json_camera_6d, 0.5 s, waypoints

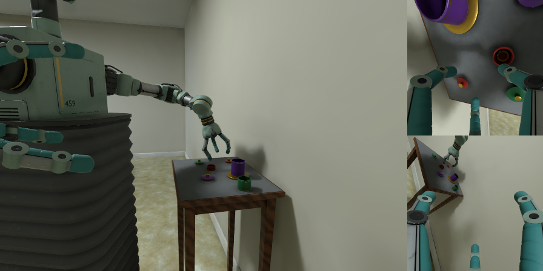R -175 -24 248, 68 3 74, 70 -33 -63, 142, tips 0 -82 147, 71 41 147, -71 41 147. L 71 82 934, 32 92 23, -76 40 -51, 80, tips 0 54 147, 39 -22 147, -40 -23 147. Camera 314, 1 -98 -17
{"right": {"position": [-0.175, -0.024, 0.248], "rotation": [-0.220, -0.945, 0.243, 0.704, -0.327, -0.631], "gripper": 0.142, "thumb": [0.000, -0.082, 0.147], "index": [0.071, 0.041, 0.147], "middle": [-0.071, 0.041, 0.147]}, "left": {"position": [0.071, 0.082, 0.934], "rotation": [0.561, 0.012, -0.828, -0.762, 0.397, -0.511], "gripper": 0.080, "thumb": [0.000, 0.054, 0.147], "index": [0.039, -0.022, 0.147], "middle": [-0.040, -0.023, 0.147]}}

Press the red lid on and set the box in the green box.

{"right": {"position": [-0.175, -0.024, 0.248], "rotation": [-0.221, -0.945, 0.243, 0.704, -0.327, -0.631], "gripper": 0.142, "thumb": [0.000, -0.082, 0.147], "index": [0.071, 0.041, 0.147], "middle": [-0.071, 0.041, 0.147]}, "left": {"position": [0.104, 0.076, 0.970], "rotation": [0.561, 0.024, -0.827, -0.758, 0.416, -0.502], "gripper": 0.039, "thumb": [0.000, 0.034, 0.147], "index": [0.019, -0.011, 0.147], "middle": [-0.020, -0.012, 0.147]}}
